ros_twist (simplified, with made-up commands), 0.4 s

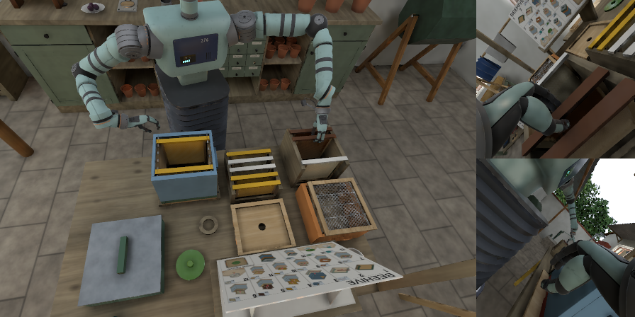R 223 -261 168, 8 47 -88, 15 87 48, 30, tips 12 17 105, 18 60 105, 4 60 106. L 538 403 184, 0 0 -100, -97 26 0, 26, tips 13 -20 104, 18 -59 105, 3 -59 105. Base. Camera 995 -264 985, -49 29 -82, 41 91 8

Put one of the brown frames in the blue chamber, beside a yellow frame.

right_twist: {linear: {x: 0.000, y: 0.000, z: 0.000}, angular: {x: 0.00, y: 0.00, z: 0.00}}
right_gripper: {position: 0.031}
right_thumb: {thumb_x: 0.000, thumb_y: 0.000, thumb_z: 0.000}
right_index: {index_x: 0.000, index_y: 0.000, index_z: 0.000}
right_middle: {middle_x: 0.000, middle_y: 0.000, middle_z: 0.000}
left_twist: {linear: {x: 0.000, y: 0.000, z: 0.000}, angular: {x: 0.00, y: 0.00, z: 0.00}}
left_gripper: {position: 0.002}
left_thumb: {thumb_x: 0.000, thumb_y: -0.018, thumb_z: 0.000}
left_index: {index_x: 0.000, index_y: 0.015, index_z: 0.000}
left_middle: {middle_x: 0.000, middle_y: 0.023, middle_z: 0.000}
cmd_vel: {linear: {x: 0.000, y: 0.000}, angular: {z: 0.000}}
